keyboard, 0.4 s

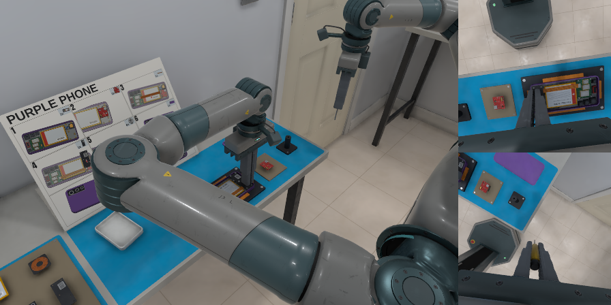R 323 546 849, 0 100 0, 41 0 91, 14. L 53 666 655, 0 100 0, -73 0 -69, 3. Base. Camera 1545, 0 66 75, 100 0 0

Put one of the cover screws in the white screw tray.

R> x14 L> r6 z2
